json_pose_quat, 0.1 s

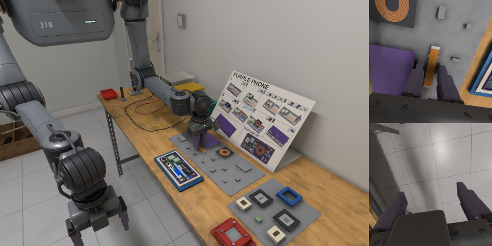R 598 -102 99, 0 0 -100, 0 -100 0, 94. L 347 360 27, 0 0 -100, 3 -100 0, 27. Base. Camera 973 -103 603, -73 45 -52, 53 85 -1
{"right": {"position": [0.598, -0.102, 0.099], "rotation": [0.000, -1.000, 0.000, 0.000], "gripper": 0.094}, "left": {"position": [0.347, 0.360, 0.027], "rotation": [0.000, -1.000, -0.017, 0.000], "gripper": 0.027}, "base": [0.000, 0.000, 0.000]}

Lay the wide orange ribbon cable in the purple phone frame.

{"right": {"position": [0.598, -0.103, 0.099]}, "left": {"position": [0.347, 0.359, 0.021]}}
